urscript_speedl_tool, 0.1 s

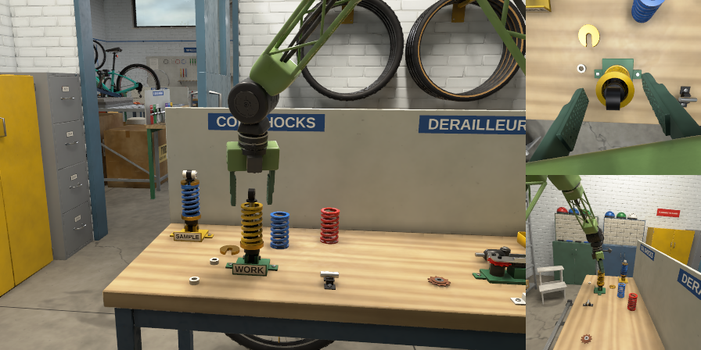R -26 264 940, -3 97 24, 99 0 14, 72. Base. Camera 429, 0 21 98, 100 0 0

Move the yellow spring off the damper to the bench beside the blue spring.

speedl(in_tool([-0.017, 0.000, 0.063, 0.01, 0.09, 0.00]), a=5)
rq_move(78)
set_base([0.000, 0.000, 0.00])
